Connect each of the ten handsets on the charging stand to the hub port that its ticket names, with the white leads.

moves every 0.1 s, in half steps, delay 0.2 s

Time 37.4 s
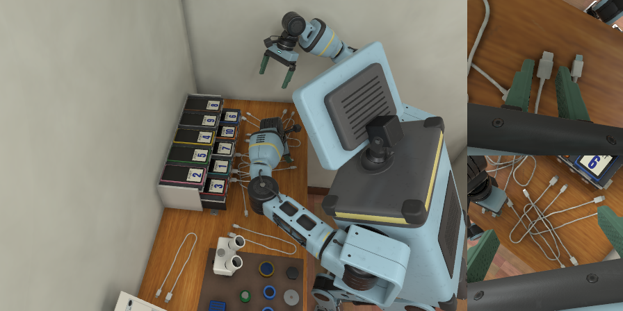C551 R529709508468591472434500575110e610702518 L545778464538593502507499400025e514723387

hold
L500514500
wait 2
L498506500
L496500500
L496502500
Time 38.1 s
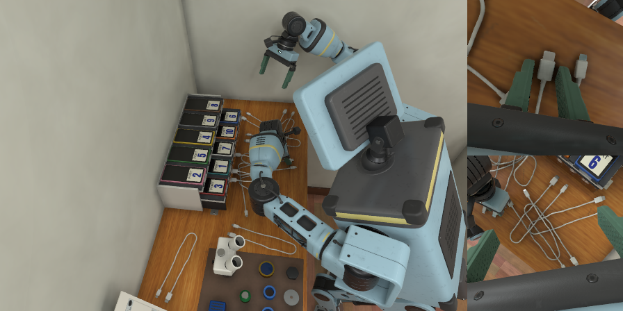C551 R529709508468591472434500575110e610702518 L545780464538593502507500400025e515725387

L498504500500500502474
hold
L500504500500500500500
hold
L500500502500496500500
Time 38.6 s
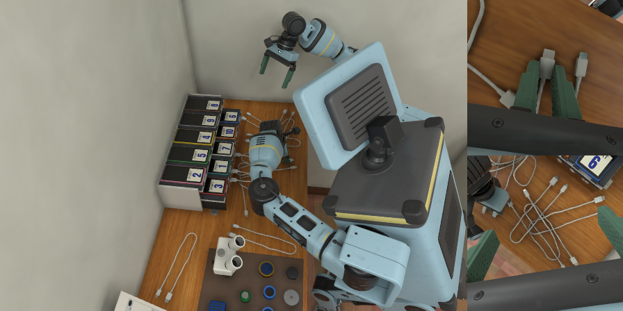C551 R529709508468591472434500575110e610702518 L545780464537593502507500400015e514724387

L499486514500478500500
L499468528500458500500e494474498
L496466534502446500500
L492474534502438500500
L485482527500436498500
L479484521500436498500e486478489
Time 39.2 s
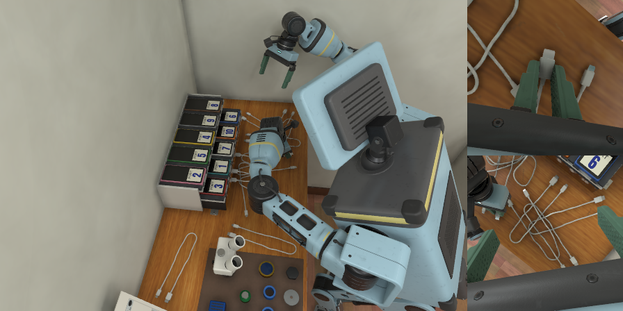C551 R529709508468591472434500575110e610702518 L544774470534593515539500408015e513720386

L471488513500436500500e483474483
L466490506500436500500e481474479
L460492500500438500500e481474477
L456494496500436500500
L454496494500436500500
